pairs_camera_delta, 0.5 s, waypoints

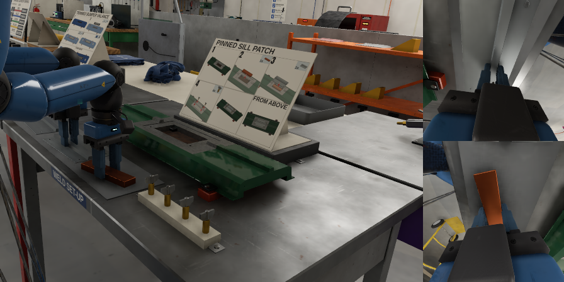R -250 69 925, -7 94 33, 58 -23 78, 36. L -405 -1 1099, -7 94 33, -72 18 -67, 17. Base. Camera 399, 7 -94 -32

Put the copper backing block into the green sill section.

R: position x=+1 y=-20 z=-7 grip=-35 | L: position x=+2 y=-22 z=-7 rotation rx=+0.1 ry=-0.5 rz=-0.1 grip=-17 | base forward=+0 left=+0 turn_left=+0.0
